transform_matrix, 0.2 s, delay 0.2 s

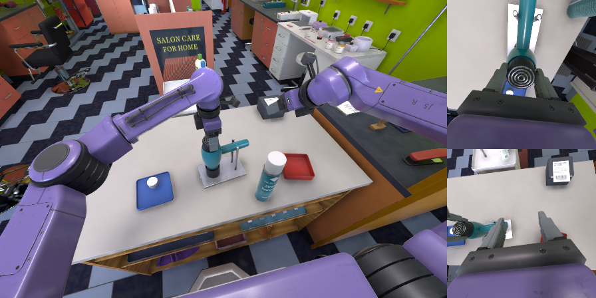R 529 -291 322, 66 11 -74, 16 -99 0, 68. L 525 -57 218, 0 0 -100, -100 -9 0, 56. Base. Head -12 50. Camera 125 -16 650, 63 -13 -77, -21 -98 0
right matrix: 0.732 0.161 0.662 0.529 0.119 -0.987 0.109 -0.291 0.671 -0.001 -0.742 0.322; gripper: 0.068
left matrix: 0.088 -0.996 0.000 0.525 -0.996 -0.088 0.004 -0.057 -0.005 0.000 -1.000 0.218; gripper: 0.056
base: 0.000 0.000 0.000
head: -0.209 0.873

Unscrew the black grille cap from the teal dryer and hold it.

left matrix: 0.319 -0.948 0.000 0.526 -0.948 -0.319 -0.003 -0.057 0.003 0.001 -1.000 0.218; gripper: 0.046
base: 0.000 0.000 -0.001
head: -0.208 0.872
